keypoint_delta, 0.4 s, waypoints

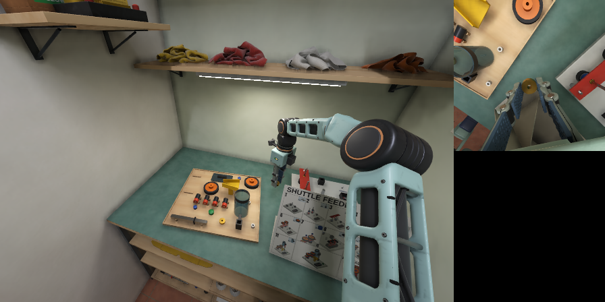R 236 557 572, 0 100 0, 76 0 65, 28. Base. Camera 756, 0 56 83, 100 0 0

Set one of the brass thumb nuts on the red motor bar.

R500500500522501518479501482 B500491500
